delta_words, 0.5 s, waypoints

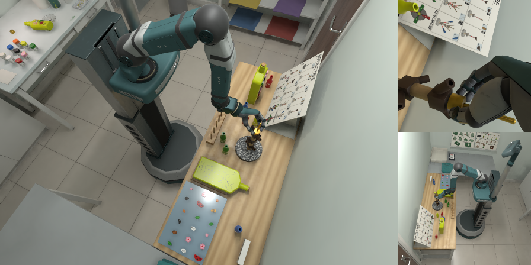R 214 906 403, 35 64 -68, 88 1 47, 21, tips 16 29 125, 21 64 125, 4 65 125. Base. Camera 1163, -5 91 40, 100 6 0

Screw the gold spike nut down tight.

R right 2 up 1 near 2 tipaway 11 cw 7 tipleft 6 close 15t500510497i500494498m500496499 B500500500
